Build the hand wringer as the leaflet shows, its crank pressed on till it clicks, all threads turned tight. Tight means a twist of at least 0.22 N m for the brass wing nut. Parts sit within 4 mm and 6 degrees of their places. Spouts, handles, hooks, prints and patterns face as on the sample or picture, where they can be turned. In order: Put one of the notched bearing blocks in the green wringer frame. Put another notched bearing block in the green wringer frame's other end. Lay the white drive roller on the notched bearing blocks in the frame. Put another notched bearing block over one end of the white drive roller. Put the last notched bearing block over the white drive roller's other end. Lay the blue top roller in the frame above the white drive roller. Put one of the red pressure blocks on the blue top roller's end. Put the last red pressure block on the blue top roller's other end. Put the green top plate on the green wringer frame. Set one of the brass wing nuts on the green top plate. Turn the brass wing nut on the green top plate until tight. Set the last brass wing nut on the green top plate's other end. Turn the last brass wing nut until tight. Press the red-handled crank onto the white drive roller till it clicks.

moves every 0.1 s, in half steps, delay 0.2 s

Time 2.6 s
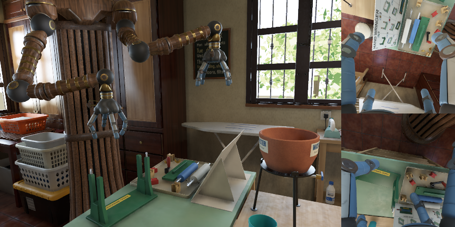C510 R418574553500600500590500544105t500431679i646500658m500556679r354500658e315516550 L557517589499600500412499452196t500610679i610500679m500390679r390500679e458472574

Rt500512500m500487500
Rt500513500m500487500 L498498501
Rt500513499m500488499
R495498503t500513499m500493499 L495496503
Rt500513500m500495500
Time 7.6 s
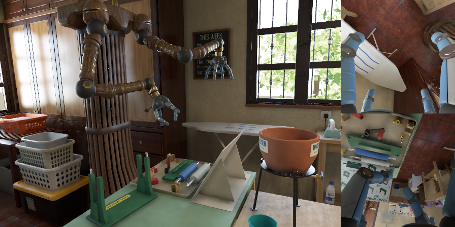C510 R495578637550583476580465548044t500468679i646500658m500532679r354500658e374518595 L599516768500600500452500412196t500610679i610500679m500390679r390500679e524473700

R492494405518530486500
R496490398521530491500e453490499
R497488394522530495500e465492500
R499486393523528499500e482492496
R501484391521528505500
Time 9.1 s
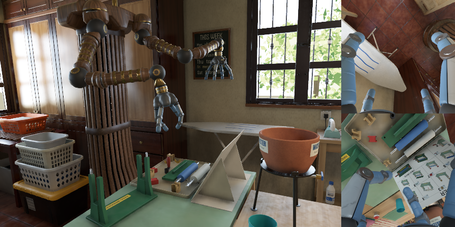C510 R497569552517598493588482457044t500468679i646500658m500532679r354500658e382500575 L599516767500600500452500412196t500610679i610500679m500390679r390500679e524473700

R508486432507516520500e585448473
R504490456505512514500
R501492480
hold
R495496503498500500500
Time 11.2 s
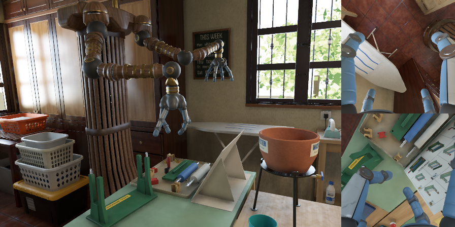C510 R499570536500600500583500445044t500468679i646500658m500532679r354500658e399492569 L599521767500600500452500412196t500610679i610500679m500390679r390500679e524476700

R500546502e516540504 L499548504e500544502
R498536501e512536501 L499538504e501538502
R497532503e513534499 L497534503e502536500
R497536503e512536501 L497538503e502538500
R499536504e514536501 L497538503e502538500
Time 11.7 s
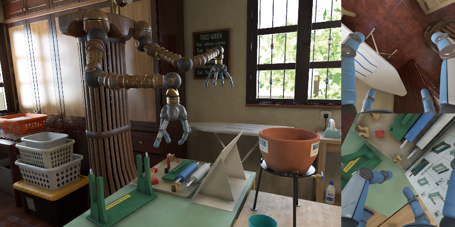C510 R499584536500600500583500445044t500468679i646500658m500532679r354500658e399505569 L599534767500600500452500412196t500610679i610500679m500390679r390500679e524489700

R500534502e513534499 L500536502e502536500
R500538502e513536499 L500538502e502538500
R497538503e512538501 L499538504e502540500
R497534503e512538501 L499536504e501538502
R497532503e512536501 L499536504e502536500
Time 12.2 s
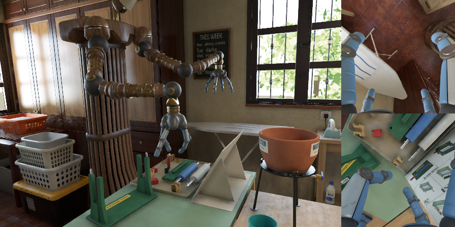C510 R499595536500600500583500445044t500468679i646500658m500532679r354500658e399516569 L599545767500600500452500412196t500610679i610500679m500390679r390500679e524500700

R499538504e512536501 L497540503e502538500
R500538502e513536499 L497538503e502538500
R500538502e513538499 L500540502e502540500
R500538502e512540501 L500540502e502540500
R497540503e512540501 L497542503e501542502
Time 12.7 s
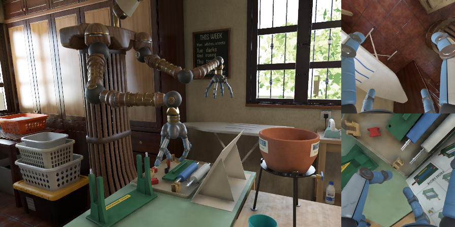C510 R499604536500600500583500445044t500468679i646500658m500532679r354500658e399525569 L598554767500600500452500412196t500610679i610500679m500390679r390500679e524509700

R497538503e512538501 L497540503e501540502
R497534503e512536501 L499536504e502538500
R499534504e513534499 L500536502e502536500
R500536502e513536499 L500538502e502538500
R500538502e512538501 L500540502e502540500
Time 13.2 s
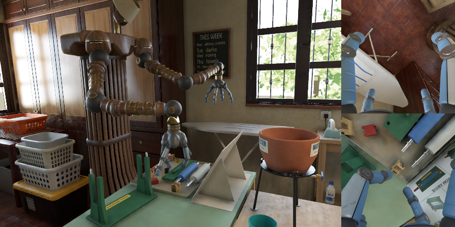C510 R499616536500600500583500445044t500468679i646500658m500532679r354500658e399538569 L599566767500600500452500412196t500610679i610500679m500390679r390500679e524522700

R498534501e510538500 L499536504e502538500
R497526503e511534498 L497528503e504534501
R499516504e511524496 L497518503e504526501
R500506502 L497508503
L499502504
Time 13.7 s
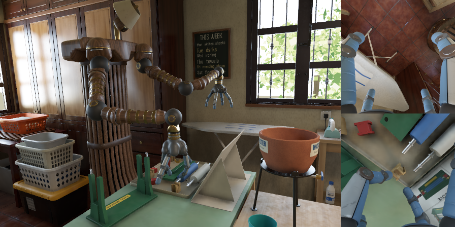C510 R499624536500600500583500445044t500468679i646500658m500532679r354500658e399546569 L599575767500600500452500412196t500610679i610500679m500390679r390500679e524530700

hold
hold
hold
R499520504
R497542505
R497554505500498500500
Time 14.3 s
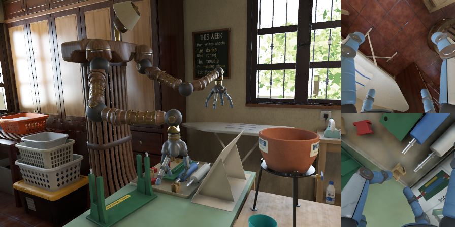C510 R499625536500600500583500445044t500468679i646500658m500532679r354500658e399548569 L599575767500600500452500412196t500610679i610500679m500390679r390500679e524532700

R499556504t500503500m500497500
R499544504t500506500m500495500
R499526504m500495500
R497510503t500503499m500496499
Rt500507496i496500503m500489495r504500503
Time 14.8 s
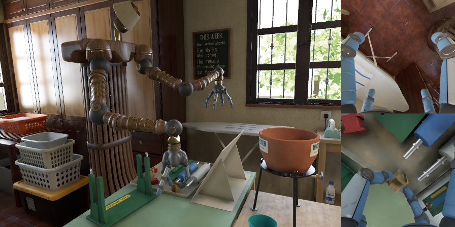C510 R499639536500600500584500446037t500472679i646500658m500529679r354500658e402553573 L599575767500600500452500412196t500610679i610500679m500390679r390500679e524532700

Rt500503499i500500501m500496499r500500501
Rt500506498i495500504m500492497r505500504
Rt500509496i494500505m500488494r506500505
R500494502t500512494i492500506m500482490r508500506
R497476503i492500506r508500506
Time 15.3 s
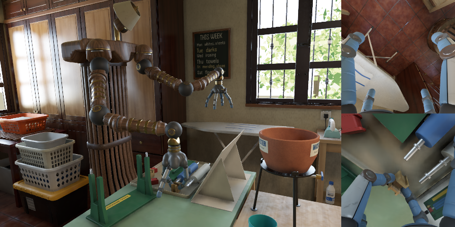C510 R499640536500600500584500446025t500478677i642500660m500522677r358500660e401553573 L599575767500600500452500412196t500610679i610500679m500390679r390500679e524532700

R494454507500496500500t500512494i492500506r508500506e497480485
R484432515500484500500i492500505r508500505
R474420523500474502500i492500505r508500505
R467428525500468502500i492500505r508500505
R465442527502464500500i492500505r508500505
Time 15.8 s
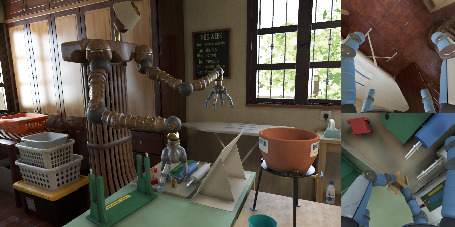C510 R497629538500600500588499452022t500479677i630500669m500521676r370500669e395549569 L599575767500600500452500412196t500610679i610500679m500390679r390500679e524532700

R463452526502464500500i491500505r509500505e467480484
R463454524502464500500
R464456520501462502500
R463456516501462502500i496500501r504500501
R465454510502464500500
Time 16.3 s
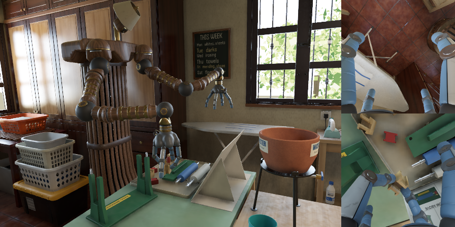C510 R487614544501600499599499484022t500479677i619500676m500521676r381500676e383545565 L599575767500600500452500412196t500610679i610500679m500390679r390500679e524532700

R465454508502464500500
R466454504500464502500
R467456500500464502500e478464482
R468456496502464500500e478462482
R467454492502464500500
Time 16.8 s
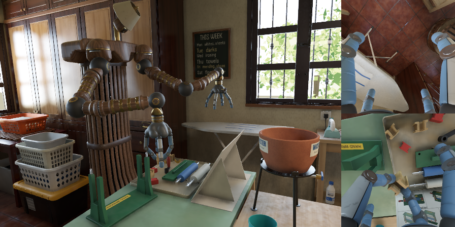C510 R478602546500600499598500519022t500479677i615500677m500521676r385500677e374538562 L598575767500600500452500412196t500610679i610500679m500390679r390500679e524532700

R468454488502464500500
R467454484500464502500
R467454482500464500500
R468456478500464500500
R469458474500464500500
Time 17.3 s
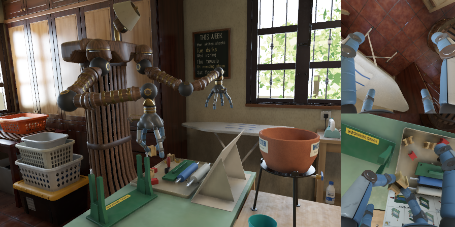C510 R469590542500600499586500551022t500479677i615500677m500521676r385500677e365528559 L599575767500600500452500412196t500610679i610500679m500390679r390500679e524532700

R469464474500466502500
R473482475500470502500
R478504480502476500500e490486498
R486522488500486500500
R493530496500494500500
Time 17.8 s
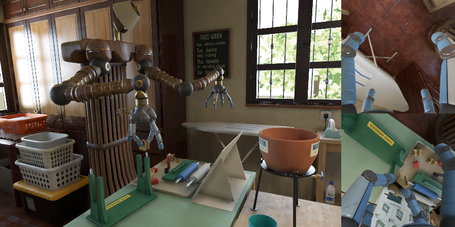C510 R462583535500600500567501574022t500479677i615500677m500521676r385500677e360522557 L598575767500600500452500412196t500610679i610500679m500390679r390500679e524532700

R498522501500498500500
hold
hold
hold
hold
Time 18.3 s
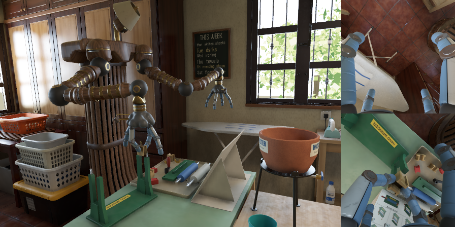C510 R460588533500600500562500579022t500479677i615500677m500521676r385500677e359524558 L599575767500600500452500412196t500610679i610500679m500390679r390500679e524532700

hold
R497496503
hold
R499496504
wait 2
R501498504498498501500
R503502505
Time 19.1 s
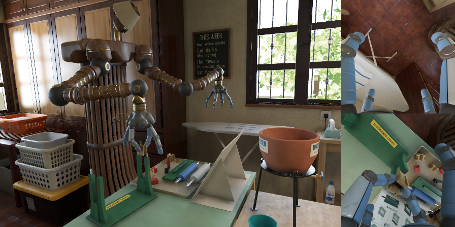C510 R460588534500600500562500579022t500479677i615500677m500521676r385500677e358523558 L599575767500600500452500412196t500610679i610500679m500390679r390500679e524532700

R501508502498500501500
R500512502
R499514504
R499514504
hold
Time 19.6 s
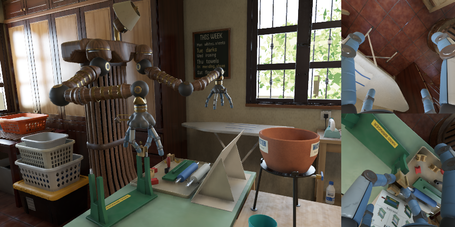C510 R461590534499600499561502579022t500479677i615500677m500521676r385500677e359524558 L599575767500600500452500412196t500610679i610500679m500390679r390500679e524532700

hold
hold
R499516504
R499536504
R500552502t500513493m500484492
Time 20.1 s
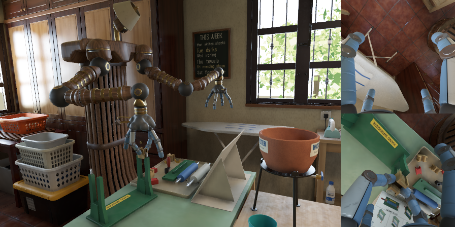C510 R461592534499600499561502579022t500479677i615500677m500521676r385500677e359526559 L599575767500600500452500412196t500610679i610500679m500390679r390500679e524532700

R500562502e511524507
R499568504
R499566504
R499556504
R499546504
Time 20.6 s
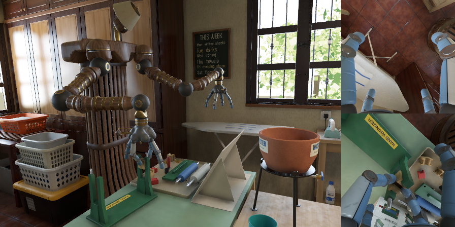C510 R461607534498600499561502579022t500479677i615500677m500521677r385500677e360532561 L599575767500600500452500412196t500610679i610500679m500390679r390500679e524532700

R500530502
R500518502t500509495m500487493
R497508503t500503499m500495498
Rt500499500m500501500
Rt500499500
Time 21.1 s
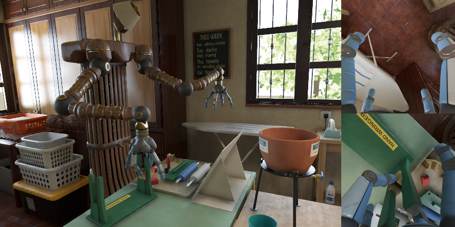C510 R461619533499600499561502579023t500479677i615500677m500521677r385500677e361538563 L599575767500600500452500412196t500610679i610500679m500390679r390500679e524532700

Rt500498499m500502500
Rt500498500m500502500
Rt500497500i502500499m500504500r498500499
Ri504500498r496500498
Rt500497501i517500491m500504501r483500491
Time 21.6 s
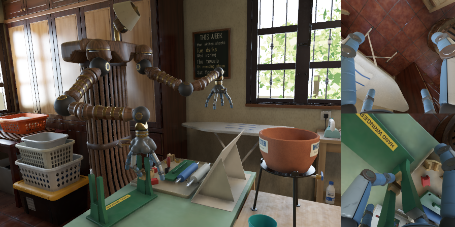C510 R461619533499600499561502579028t500476677i615500677m500524678r385500677e361538564 L599575767500600500452500412196t500610679i610500679m500390679r390500679e524532700

Rt500497501i520500489m500503501r480500489
R500494502t500497501i517500490r484500490
R499476504i515500490r485500490
R499452506i510500492r490500492
R494424507500504500500t500499500i508500494m500501500r492500494e497464485
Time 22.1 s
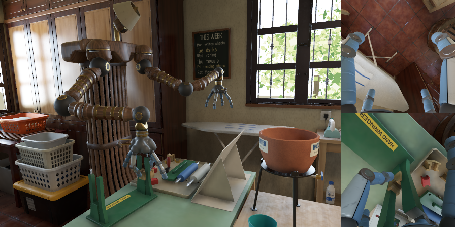C510 R461618533499600499561502579037t500472678i636500665m500528678r365500666e361537563 L599575767500600500452500412196t500610679i610500679m500390679r390500679e524532700

R489408512500508500500t500497500m500503500e492458484
R476410521500512500500r495500496
R464430530500518500500r498500498
R449464539502528500500r499500499
R443498548502534500500r498500498
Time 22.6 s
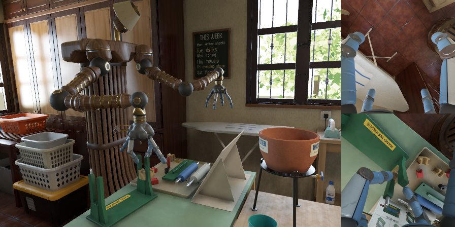C510 R457598536499600498567502574043t500469678i646500658m500531678r355500659e354529562 L599575767500600500452500412196t500610679i610500679m500390679r390500679e524532700

R445522551500536500500
R453530550500536500500e459536533
R463532551502536500500
R474532549502534500500
R484532550502534500500
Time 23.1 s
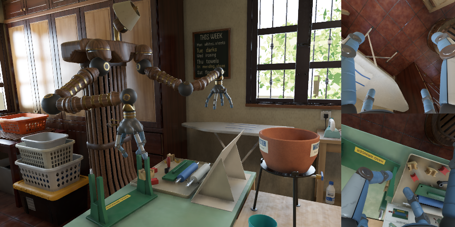C510 R443600549499600498587501549044t500468678i646500658m500531678r356500660e341538571 L598575767500600500452500412196t500610679i610500679m500390679r390500679e524532701

R492532550500536500500e496524516
R501532548500536500500e501506502
R510532546500536500500e511516505
R517532547500536500500
R524532547500534500500
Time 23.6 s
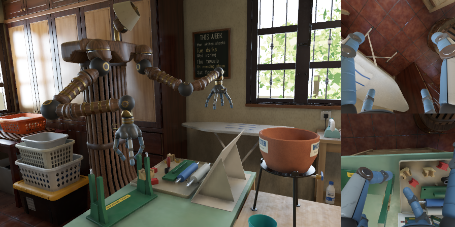C510 R441610561499600499599501517044t500468678i646500658m500531678r356500660e338545576 L599575767500600500452500412196t500610679i610500679m500390679r390500679e524532700

R532532547500534498500
R538532546500536498500
R543532545500536500500
R547530544500534500500
R553530544500534498500
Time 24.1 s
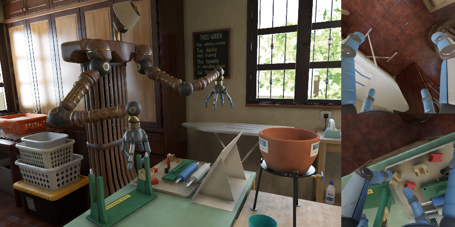C510 R449619573500600499598500483044t500468678i646500658m500531678r356500660e347559583 L599575767500600500452500412196t500610679i610500679m500390679r390500679e524532700

R554528540500532498500
R544522531500524500500
R530514522498516500500
R516506512498508500500
hold
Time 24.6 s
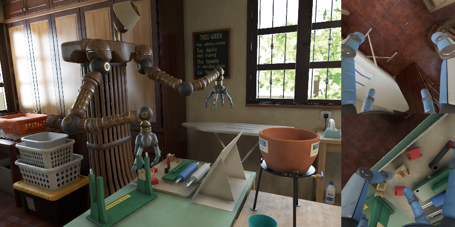C510 R463627583499600500590501456044t500468678i646500658m500531678r356500660e360569588 L599575767500600500452500412196t500610679i610500679m500390679r390500679e524532700

R498498501500500498500
hold
hold
R498516501
R498534500e501502502
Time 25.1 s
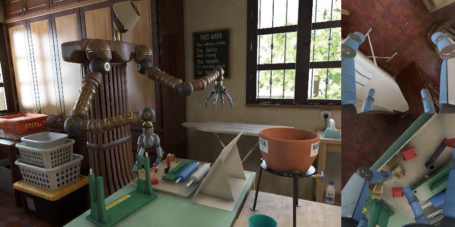C510 R464627583500600500589500454044t500468678i646500658m500531678r356500660e360570589 L598575767500600500452500412196t500610679i610500679m500390679r390500679e524532700

R498544501e503504505
R498542501t500502500m500498500r498500498
R498534501t500504500m500496500
R500522502
R500510502t500504500m500496500
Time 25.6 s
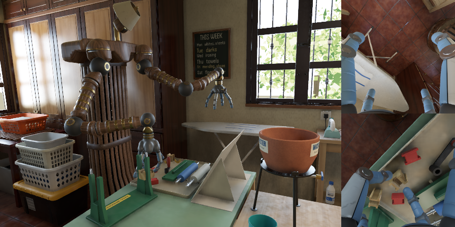C510 R464636583500600500589500454043t500469678i646500658m500531678r356500660e360571590 L599575767500600500452500412196t500610679i610500679m500390679r390500679e524532700

Rt500501499m500498499
Rt500506497i497500502m500491496r499500499
Rt500504501i500500499m500496501r497500497
Rt500508502i501500499m500493502
Rt500499500i501500499m500499499r497500497
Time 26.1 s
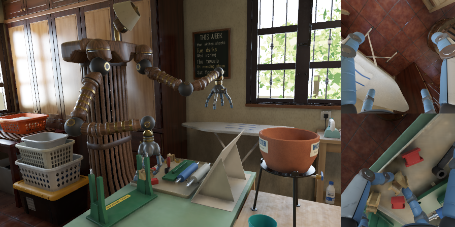C510 R464639583500600500589500454028t500476677i644500659m500523677r358500661e359572591 L599575767500600500452500412196t500610679i610500679m500390679r390500679e524532700

Rt500504495i496500503m500490493r501500500
Rt500510491i492500506m500482487r504500503
Ri492500506m500485491r506500505
R498494501t500511495i492500506m500486493r505500504
R496476499t500511495i492500505r504500503
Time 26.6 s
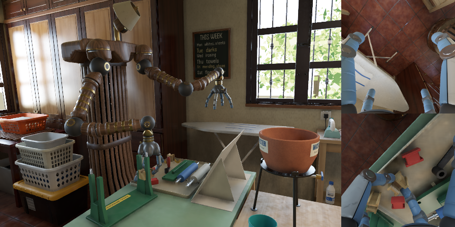C510 R464639583500600500589500454023t500477676i640500662m500520675r364500666e359572591 L599575767500600500452500412196t500610679i610500679m500390679r390500679e524532700

R491454494500496500500i492500505
R475436476500488500500i492500505m500485492r503500502
R459428455500480500500
R446434442500474500500i494500504m500484492
R440444432500470500500i494500504r501500500
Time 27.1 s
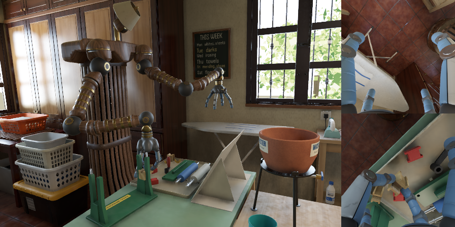C510 R460629579500600500591500459023t500478677i628500669m500520676r370500670e355566586 L599575768500600500452500412196t500610679i610500679m500390679r390500679e524532700

R437452427500468502500i494500504r501500501e451436464
R440454426500466502500t500512494i493500504r503500502
R442454422502466500500i493500504r504500502 L500500502
R445454421502466500500m500484491r502500501
R447454420500466502500
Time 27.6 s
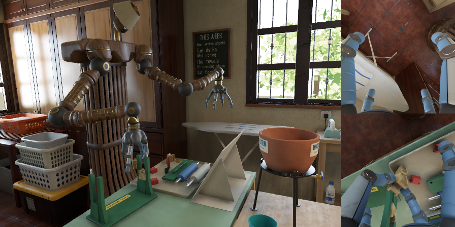C510 R446616562500600499599500485023t500478677i621500675m500520677r371500671e343553579 L598575767500600500452500412196t500610679i610500679m500390679r390500679e524532700

R452454418498466501500r503500501
R456454416498468500500e481440475
R459454414500466500500e486440474
R463454413500466500500r505500502e496442472
R468454412498466500500r505500502
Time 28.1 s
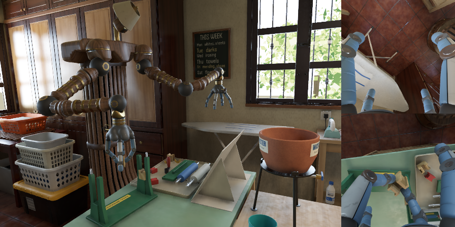C510 R431603536500600500598500521023t500478677i616500677m500520677r378500674e333533572 L598575767500600500452500412196t500610679i610500679m500390679r390500679e524532700

R470452411498466500500r505500502
R472454409498466501500
R479454409498466501500
R483454408498466500500e532450469
R484456406498468500500e538452468
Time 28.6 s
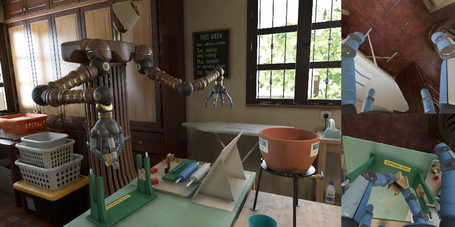C510 R423591511500600500586500552023t500478677i616500677m500520677r383500676e335520565 L598575767500600500452500412196t500610679i610500679m500390679r390500679e524532701

R487462407498468500500e547458468
R490480413498468500500e552470471
R489498425498472501500
R493520453496482501500
R497530479
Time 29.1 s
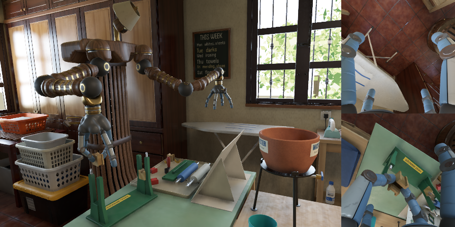C510 R420583485500600501566499575023t500478677i616500677m500520677r383500676e346510558 L599575767500600500452500412196t500610679i610500679m500390679r390500679e524532701

R497522497
R497506503498500500500
R499500506
hold
R501498504
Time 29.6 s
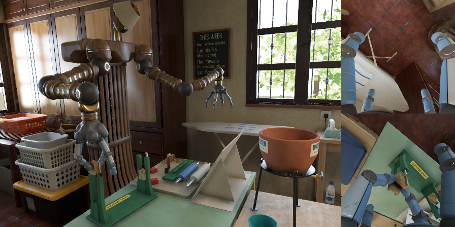C510 R419588480500600500562500579023t500478677i616500677m500520677r383500676e348512558 L598575767500600500452500412196t500610679i610500679m500390679r390500679e524532701

hold
hold
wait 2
R501498504
R501500504498498501500
R501506504
